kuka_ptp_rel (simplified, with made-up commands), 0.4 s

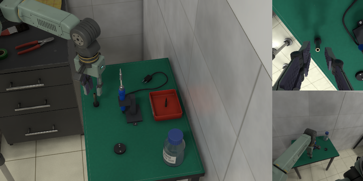R joints -96 91 87 133 87 92 82, 529 171 87, 0 0 -100, 87 -49 0, 29. Torso joints 510. Camera 619 -687 1020, 4 67 -74, 100 -8 -2

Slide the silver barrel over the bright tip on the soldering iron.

PTP_REL {A1 -0.07, A2 -2.79, A3 7.18, A4 -0.18, A5 6.98, A6 -3.29, A7 0.15}
GRIP(26.6)
